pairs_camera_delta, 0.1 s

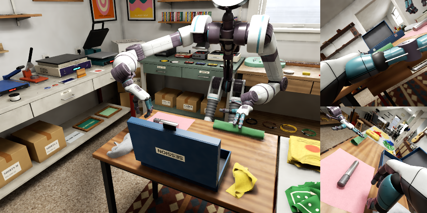R -97 34 1217, 2 91 42, 84 21 -50, 44, tips 21 26 153, 30 90 155, 6 90 154. L 470 144 1304, -20 98 -4, 40 12 91, 119, tips 154 -2 40, 37 -179 117, 6 -187 129. Base. Camera 1456, -2 -91 -42

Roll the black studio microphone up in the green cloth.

R: position x=+0 y=+0 z=+0 grip=+1 thumb thumb_x=+0 thumb_y=+0 thumb_z=+0 index index_x=+0 index_y=+0 index_z=+0 middle middle_x=+0 middle_y=+0 middle_z=+0 | L: position x=+4 y=-4 z=+8 rotation rx=+0.4 ry=-0.4 rz=-0.4 grip=-1 thumb thumb_x=+0 thumb_y=+0 thumb_z=+0 index index_x=+0 index_y=+1 index_z=+1 middle middle_x=+0 middle_y=+0 middle_z=+0 | base forward=+0 left=+0 turn_left=+0.0
